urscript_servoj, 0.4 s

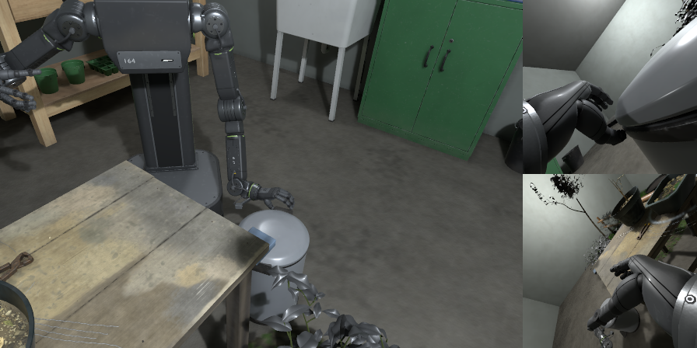R joints -12 55 31 125 -65 60 -120, 400 -249 881, -5 99 -9, 96 2 -29, 81, tips 13 -10 103, 18 89 104, 3 90 105, -11 90 102, -24 88 86. L joints 0 11 -16 38 -99 -72 150, 372 430 362, 46 67 -58, -30 -50 -81, 50, tips 13 -9 104, 18 -71 105, 3 -71 105, -10 -71 103, -24 -73 91. Torso joints 479. Camera 1313 146 1292, -77 15 -62, 16 99 5
servoj([-0.2124, 0.9561, 0.5475, 2.1901, -1.1366, 1.0502, -2.0950]) # right
rq_move(0) # right
set_thumb([0.013, -0.010, 0.103]) # right
set_index([0.018, 0.089, 0.104]) # right
set_middle([0.003, 0.090, 0.105]) # right
set_ring([-0.011, 0.090, 0.102]) # right
set_little([-0.024, 0.088, 0.086]) # right
servoj([0.0054, 0.2006, -0.2755, 0.6634, -1.7253, -1.2633, 2.6141]) # left
rq_move(98) # left
set_thumb([0.013, -0.009, 0.104]) # left
set_index([0.018, -0.071, 0.105]) # left
set_middle([0.003, -0.071, 0.105]) # left
set_ring([-0.010, -0.071, 0.103]) # left
set_little([-0.024, -0.073, 0.091]) # left
set_torso([0.479])

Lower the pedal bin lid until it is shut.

servoj([-0.2132, 0.9554, 0.5489, 2.1910, -1.1365, 1.0507, -2.0949]) # right
servoj([-0.0457, 0.2181, -0.2711, 0.7115, -1.7192, -1.2646, 2.6194]) # left
rq_move(57) # left
set_thumb([0.013, -0.001, 0.105]) # left
set_index([0.018, -0.076, 0.105]) # left
set_middle([0.003, -0.076, 0.105]) # left
set_ring([-0.010, -0.077, 0.103]) # left
set_little([-0.023, -0.077, 0.091]) # left
